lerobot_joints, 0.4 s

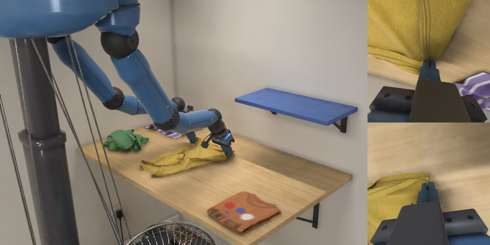R joints -12 27 53 -6 -54 14, 671 -114 23, 45 0 -89, 0 -100 0, 4. L joints -11 27 53 -6 -56 -156, 667 119 23, 42 0 -91, -17 98 -8, 3. Torso joints 719. Base. Camera -616 -1298 815, 61 71 -34, 75 -66 -4
{"right_j1.pos": -11.7, "right_j2.pos": 26.6, "right_j3.pos": 53.1, "right_j4.pos": -6.5, "right_j5.pos": -53.7, "right_j6.pos": 14.2, "right_grip.pos": 4, "left_j1.pos": -11.1, "left_j2.pos": 26.7, "left_j3.pos": 53.5, "left_j4.pos": -5.6, "left_j5.pos": -56.0, "left_j6.pos": -155.7, "left_grip.pos": 3, "t1.pos": 719.5, "forward.pos": 0.0, "left.pos": 0.0, "turn_left.pos": 0.0}

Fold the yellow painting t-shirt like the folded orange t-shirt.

{"right_j1.pos": -11.4, "right_j2.pos": 30.5, "right_j3.pos": 46.7, "right_j4.pos": -6.2, "right_j5.pos": -52.0, "right_j6.pos": 14.1, "right_grip.pos": 1, "left_j1.pos": -10.6, "left_j2.pos": 31.3, "left_j3.pos": 46.1, "left_j4.pos": -5.2, "left_j5.pos": -53.9, "left_j6.pos": -157.0, "left_grip.pos": 0, "t1.pos": 719.4, "forward.pos": 0.0, "left.pos": 0.0, "turn_left.pos": 0.0}
